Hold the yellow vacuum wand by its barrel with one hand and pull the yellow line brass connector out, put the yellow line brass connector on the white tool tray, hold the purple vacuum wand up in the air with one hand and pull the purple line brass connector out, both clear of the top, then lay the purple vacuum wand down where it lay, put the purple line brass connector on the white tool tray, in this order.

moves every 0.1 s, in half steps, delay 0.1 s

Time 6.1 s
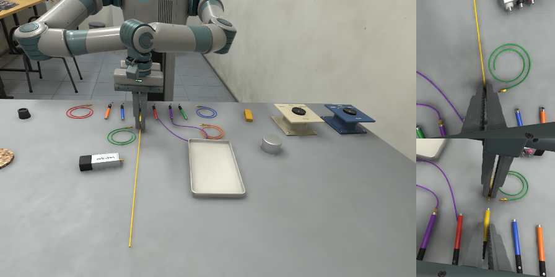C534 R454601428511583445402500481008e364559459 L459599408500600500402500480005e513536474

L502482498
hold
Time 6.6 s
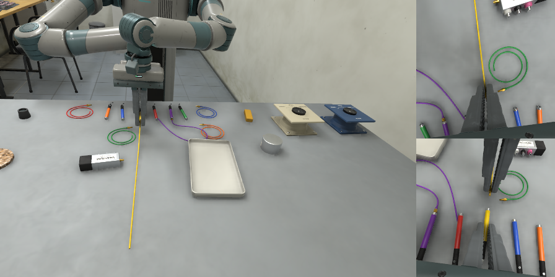C534 R454601429511583445402500481008e364559459 L459597408500600500402500480005e513535474

L508460496498500500500
L525438479486500497500
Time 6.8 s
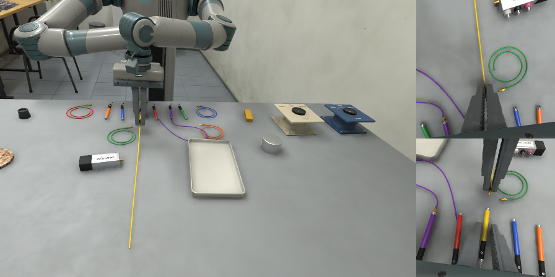C534 R454601429511583445402500480018e364559459 L459595407500600499402500480005e513534474

R502498502 L548430458474500495500
R502488504 L573436433466500493500
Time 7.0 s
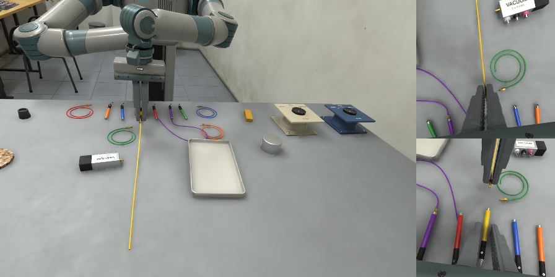C534 R454601429511583445402500480018e364559459 L462589404501600493402500480005e516530474

R506474506 L592452418466500493500
R517458515e521458483 L602468408468500495500
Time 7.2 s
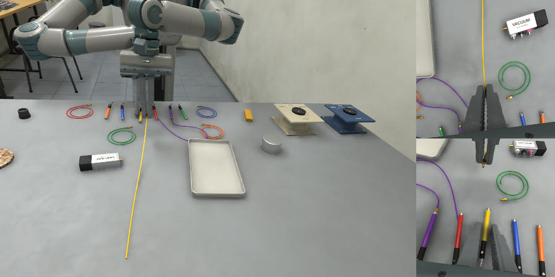C534 R454600429511583445402500480018e364558459 L469585398503599483402500480005e520528475

R533450527500500500506e535444477 L606480406470500495500
R548454538498500500500e551426472 L606490406470500495500
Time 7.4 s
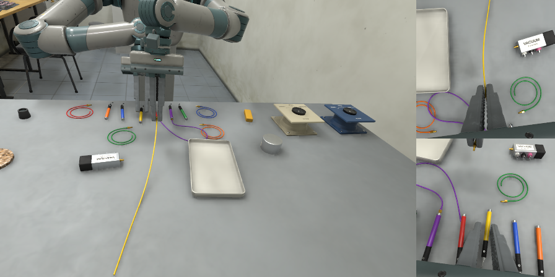C534 R457596431511583445402500480023e366554457 L478583389505597475402500480005e524527475

R558464548498500500510e565428475 L608496404470500493500
R564476555e575436479 L606504404468500493500
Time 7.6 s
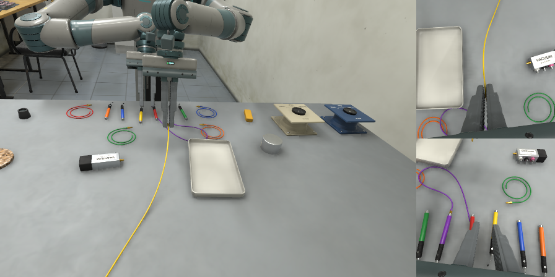C534 R461593434511582445402500480033e372547455 L487582381506594468402500480005e527526476

R566484557500500500508e577440483 L606514406466500493500
R564492555e580458491 L600530410464500492500
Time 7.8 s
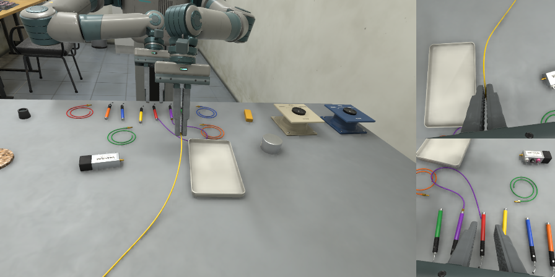C534 R467591439511582444402500480041e378542453 L496583373508591459402500480005e529528477

R560496551500500500509e574466495 L592548418462500492500
R548500542e556472496 L567564439468500495500
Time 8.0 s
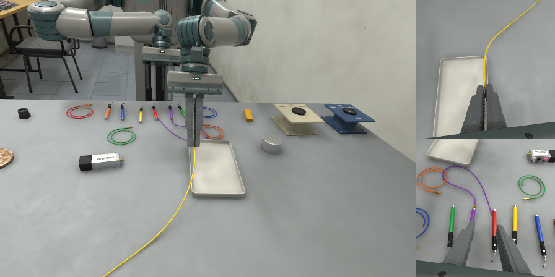C534 R472591443511582444402500480050e385539453 L505587365510586450402500480005e531531478

R535500531e540474498 L540570464
R519500519e522484499 L517560485488500497500
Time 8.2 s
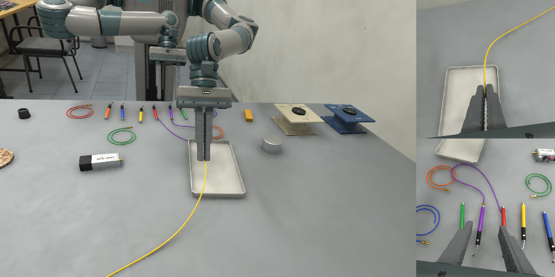C534 R476591446511582444402500480050e390536453 L509593361511582444402500480005e533535478

L504542496
L500522500
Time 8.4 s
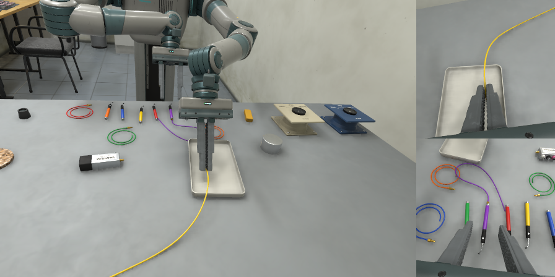C534 R477591447511582444402500480050e391535453 L510597360512581442402500480005e533538479

hold
hold
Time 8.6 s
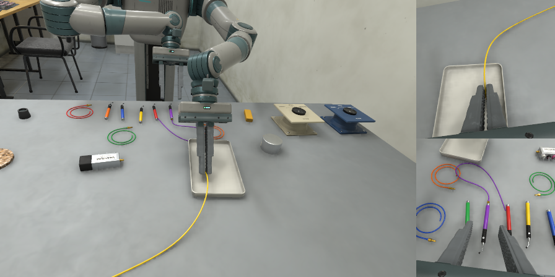C534 R477591447511582444402500480050e391535453 L510599360512581442402500480005e533539479

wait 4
R498498502 L496496504
hold
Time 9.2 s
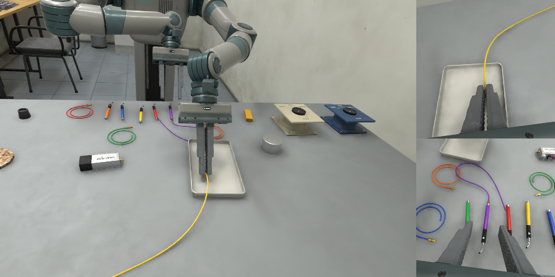C534 R477591447511582444402500480050e391535453 L510599360512581442402500480005e533539479

hold
R498498502
